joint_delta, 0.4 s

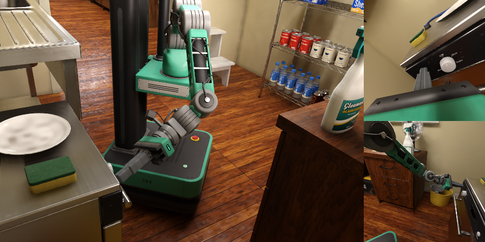R joints 68 41 39 56 50 -17 -119, 90 -735 669, -43 -87 -25, -75 50 -43, 0. Torso joints 263. Camera 335 -1301 1198, -15 85 -50, 97 22 8

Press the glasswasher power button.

R465700437340582478506500
